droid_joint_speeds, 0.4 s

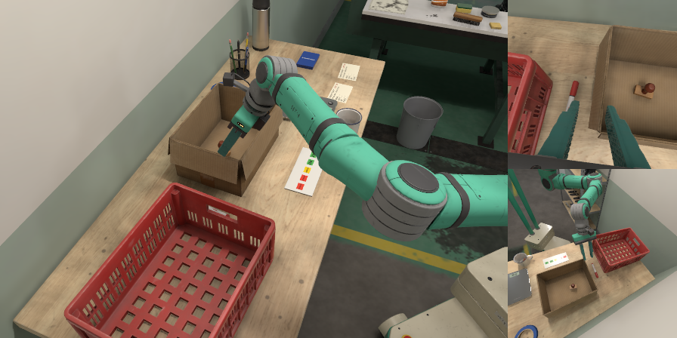R joints 3 105 90 87 97 73 -45, 613 -531 222, 35 -30 -89, -73 -68 -6, 40. Camera 854 217 953, -27 -64 -72, -92 39 0

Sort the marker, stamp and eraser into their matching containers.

[-0.39, -0.15, 0.19, 0.57, 0.50, -0.28, -0.33, 0.69]
